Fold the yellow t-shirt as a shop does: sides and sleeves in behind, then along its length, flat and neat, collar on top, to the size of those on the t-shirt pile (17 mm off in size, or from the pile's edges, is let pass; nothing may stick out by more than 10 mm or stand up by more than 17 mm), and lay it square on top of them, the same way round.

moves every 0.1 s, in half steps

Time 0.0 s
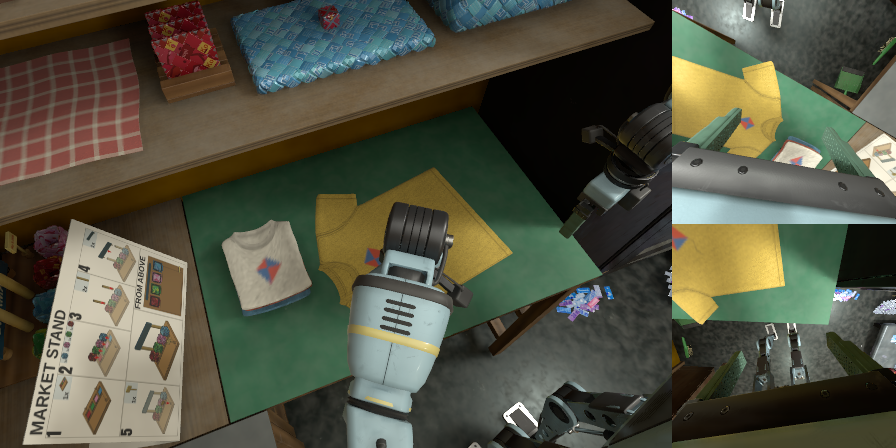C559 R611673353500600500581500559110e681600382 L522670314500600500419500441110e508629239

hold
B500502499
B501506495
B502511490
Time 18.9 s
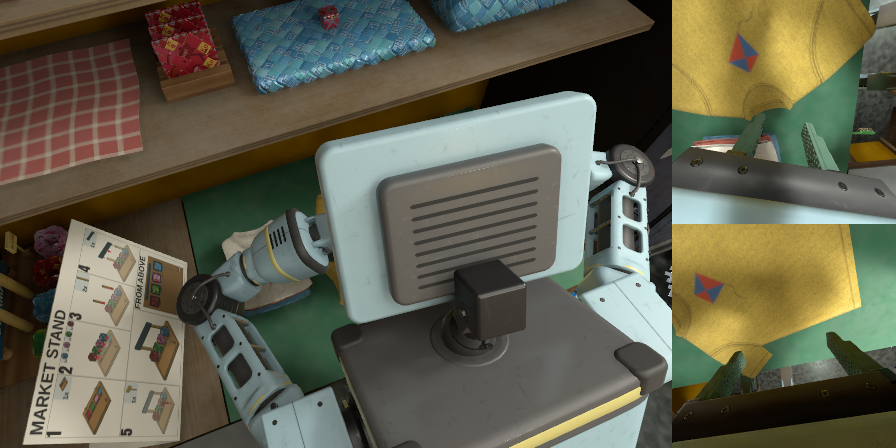C559 R559710357500600499593500536110e633672377 L500712344500600500501500400050e434687318

R523502508 L523500508 B500512500
R521502507 L523500508 B500511500
R517500506 L517500506 B500509500
R513498505 L511500505 B500507500
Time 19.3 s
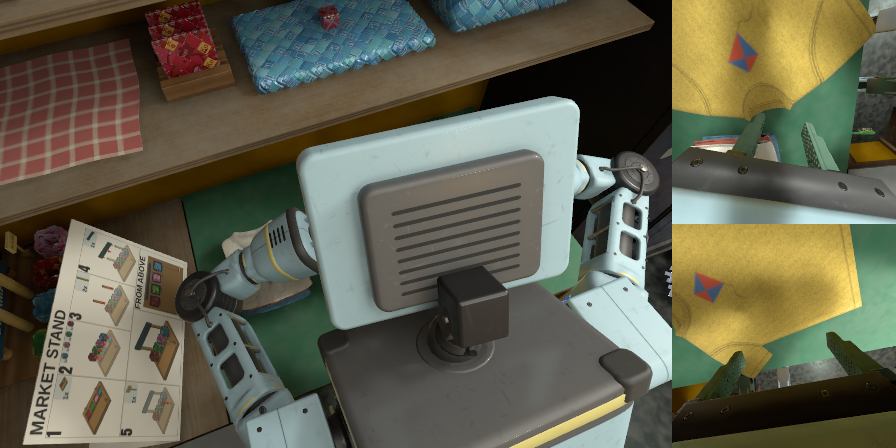C559 R559710357500600499594500535110e634672373 L500712344500600500501500400050e433687319

R511500505 L509500504 B500505500
L507500504 B500503500
R502500500
hold
hold
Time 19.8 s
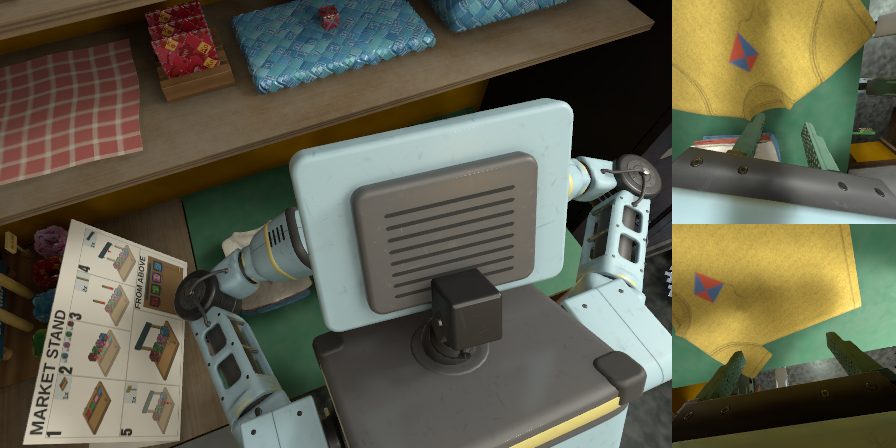C559 R559710357500600499593500535110e634672372 L500712344500600500501500400050e433687320

E500503
E500521
L500500500 E500550
E500580
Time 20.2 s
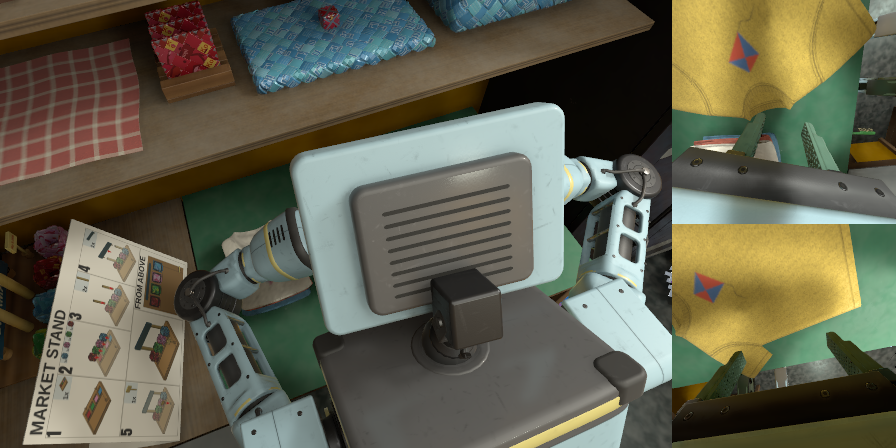C559 R559710357500600499594500535110e634672372 L500712344500600500501500400050e433687320

E500597
E500593
E500568
hold
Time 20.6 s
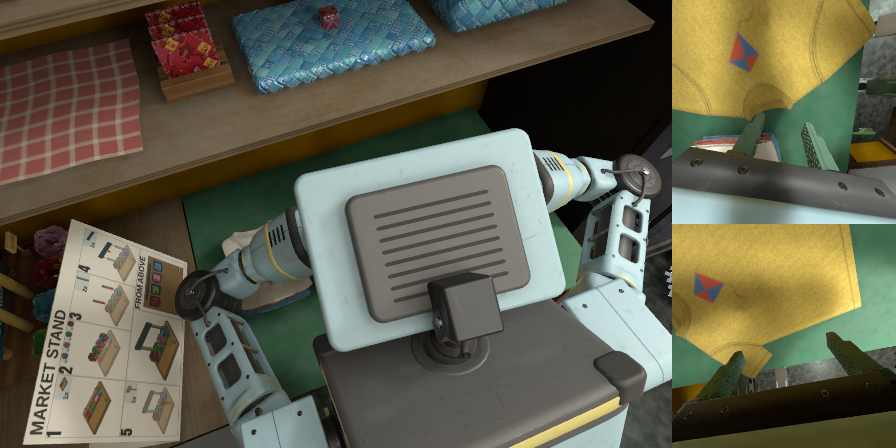C559 R559710357500600499594500535110e634672372 L500712344500600500501500400050e433687320

hold
hold
hold
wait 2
R500500500500500500460 L500500500500500500495
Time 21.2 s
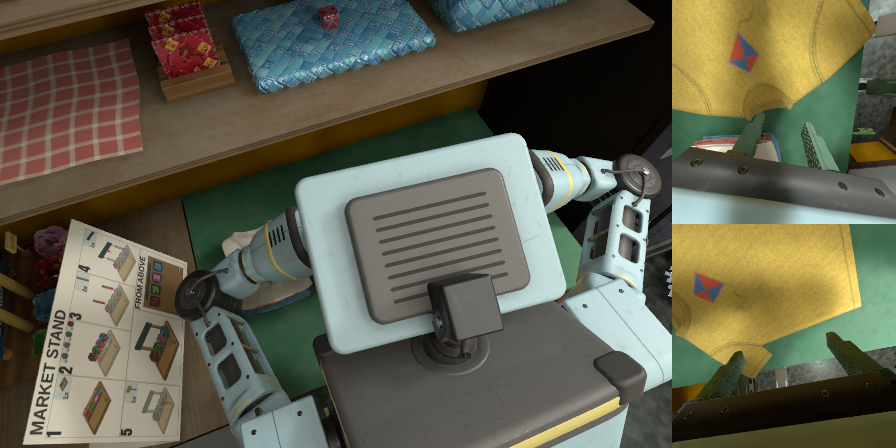C559 R559710357500600499593500535110e634672372 L500712344500600500501500400050e433687320

R499500504500498500460 L500500502
R498502508500496500460 L499500504500498500500e494486499
R496502516500492500460 L498502508e490478498
R495504521500486500465 L495502511500496500500e490480498
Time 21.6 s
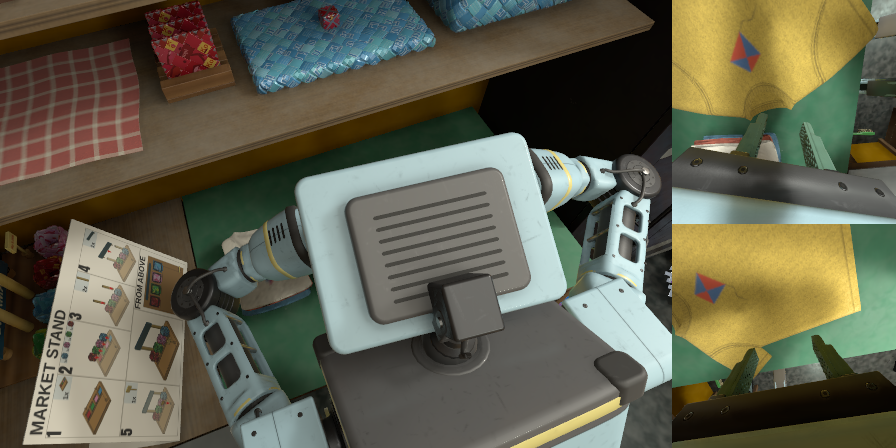C559 R559710359500600500592500539066e634673372 L500712345500600500502500400045e432684319

R495506530500482500500 L494504515500494500500e492484498
R493506537500478500500 L491504518500494500500e492482498
R493506546500472500500 L490506522500492500500e490476498
R491508551500468500500 L490506524500490500500e492472498
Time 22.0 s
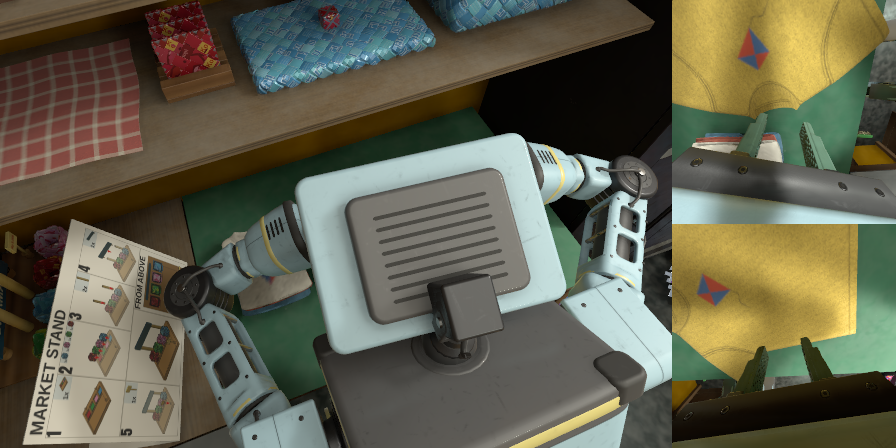C559 R557712367500600499584500554045e633674372 L498713349500600500507500400045e430680319

R492510556500466500500 L489508526500490500500e494470499
R493512558500464500500 L489510528500490500500e491468496
R496514557500462500500 L489510528500488500500e493472496
R496514555502462500500 L489510526500488500500e498486500
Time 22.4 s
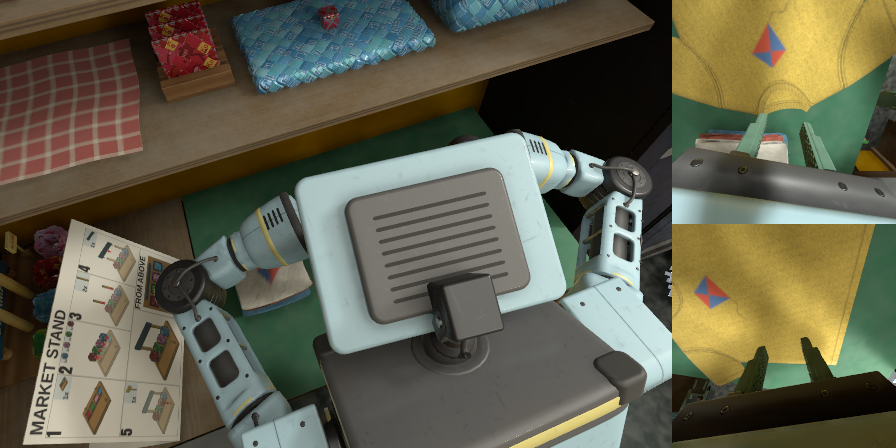C559 R556714380500600499566501575045e632676373 L496715355500600500516500401045e429673319

R498516555502462500500 L487514526500488500500e500500500
R501516554500462498500 L487514526502488500500
R501516552500462498500 L489516526502490500500
R504518550500462500500 L490518524500490500500
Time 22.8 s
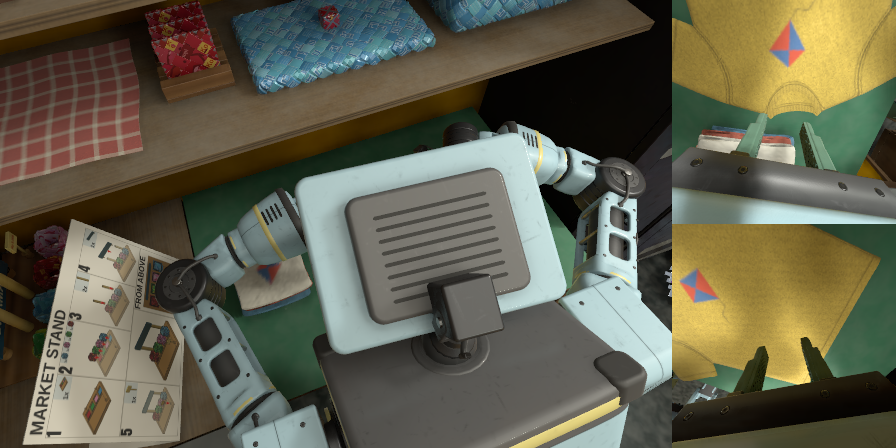C559 R555718391501600499542500591045e630677373 L493718361500600500524500403045e429674319

R506518551502462500500 L488516524500488498500
R508518550502462500500 L488516522500488498500
R509518548500462500500 L489518520500490500500
R511520544500462500500 L489520520500490502500
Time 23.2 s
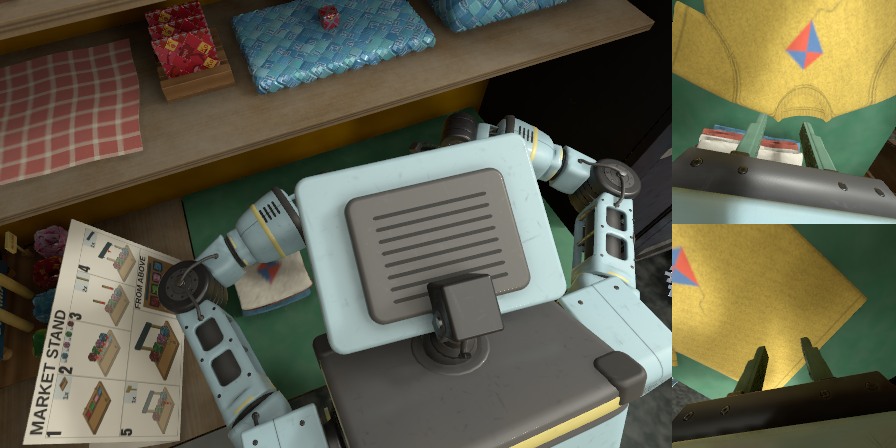C559 R557722402500600499514501599045e628679374 L491722366500600500532500405045e430676319

R513522545502462500500 L489522520500488500500
R514522543502462500500 L489522520500488500500
R516522541500462500500 L489522520502490500500
R518524542500464500500 L489522518502490500500
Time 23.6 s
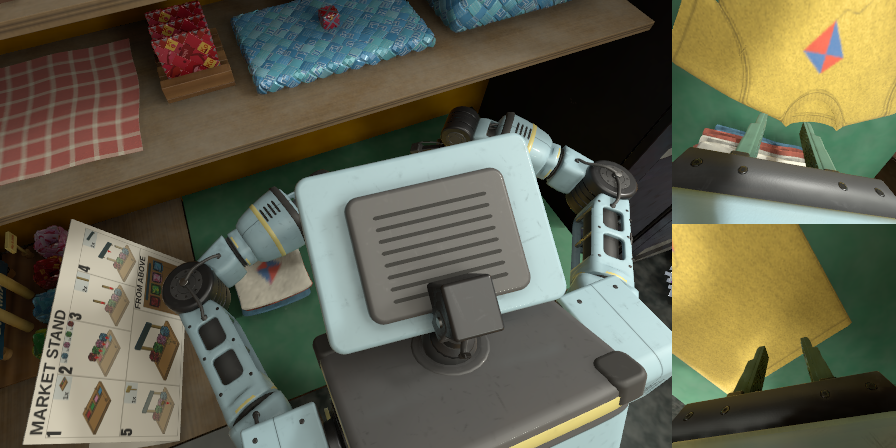C559 R560727412500600500485500599045e628680374 L488727370500600500540500408045e430678319

R519524538500466500500 L490522516500488500500
R518522534500466500500e500498500 L492522515500490500500
R517518529500470500500 L493520513500492500500
R514514524502476500500 L491518510500492500500
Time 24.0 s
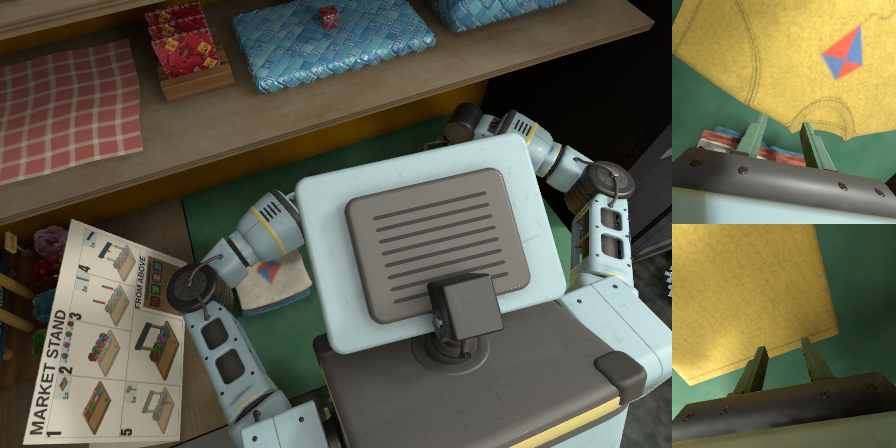C559 R564732420500600499461500592045e627680374 L486732374500600500547500412045e431680319

R512514518502480500500 L494514509500494500500
R511512513500484500500 L494512507500496500500
R508508508500490500500 L497508503
R505504505 L498504501500498500500
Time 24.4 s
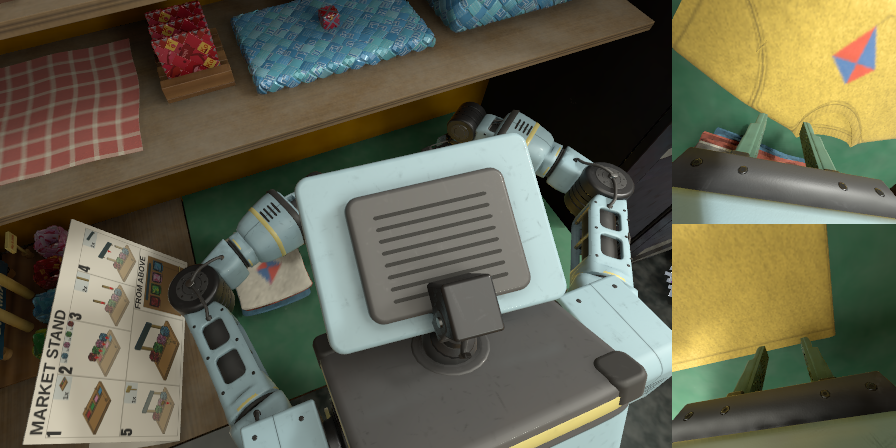C559 R566734423500600500450500587045e627681374 L485734375500600500550500413045e431682319

R501502502500498500500
hold
R500500500
hold
hold
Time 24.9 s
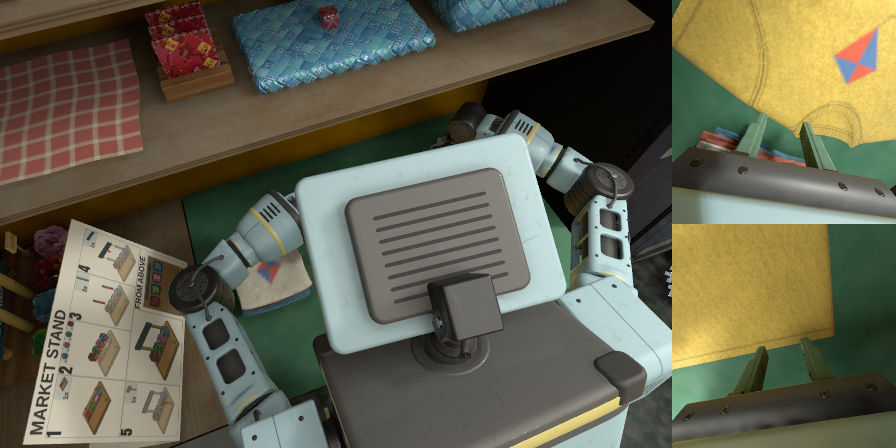C559 R567734423500600500449500586045e627681374 L485734375500600500551500414045e431682319

R500502500 L500504500
R500508502 L500508502
R498516501 L500516502
R498520501 L500520502
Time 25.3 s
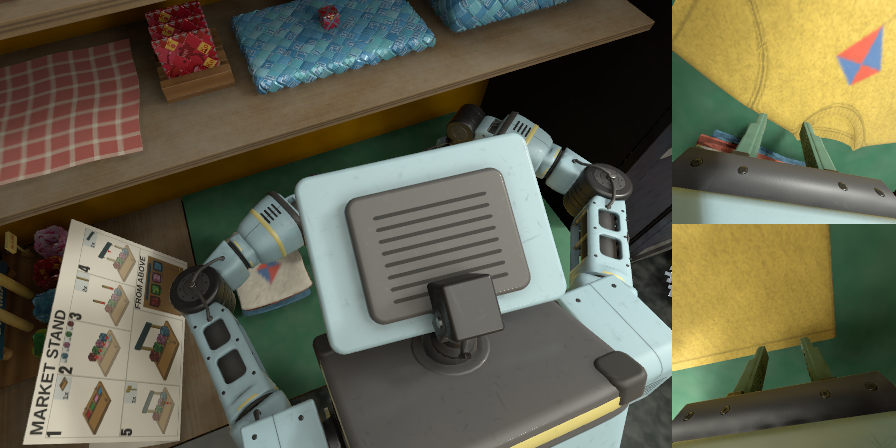C559 R566737423500600500449500586045e627682374 L485737375500600500551499414045e432683319

R497522503 L500522502
R497522503 L500522502
R497524503 L500524500
R497522503 L498522501
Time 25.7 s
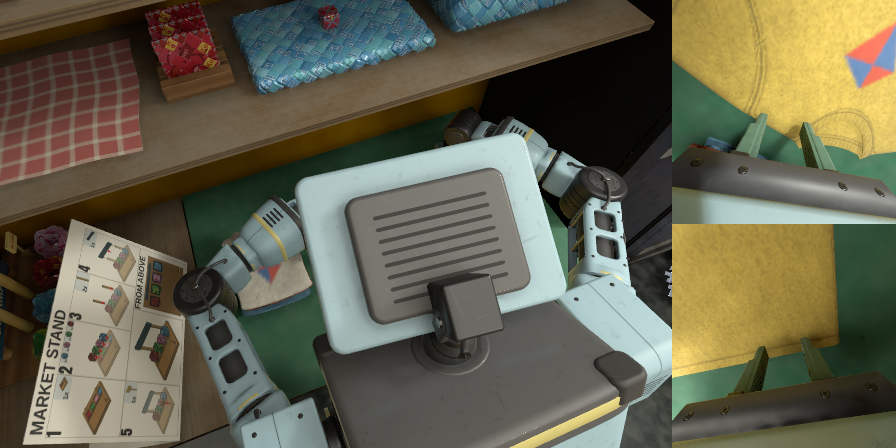C559 R566742424500600500449500586045e626684374 L485742376500600500551499414045e432685319

R498516501 L498516501
R500510502 L500510500
hold
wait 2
R500502500 L500502500
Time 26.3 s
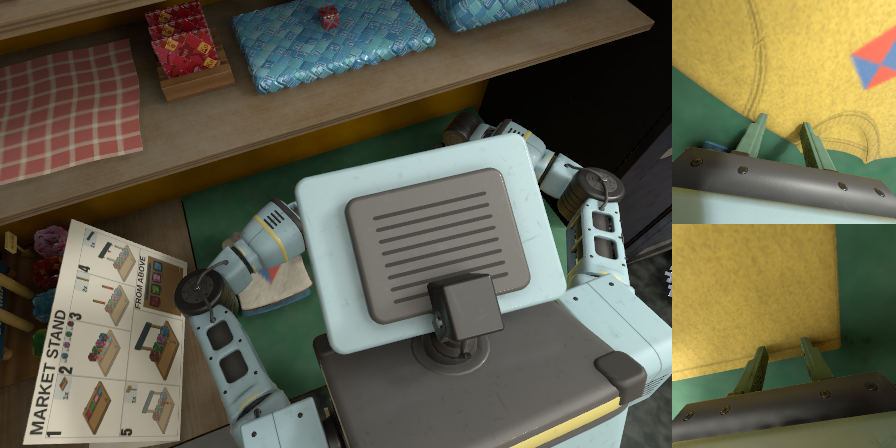C559 R566744424500600500449500586045e625686374 L485744376500600500551500414045e432686319

L500504500
R500502500
hold
hold
R500502500 L500502500
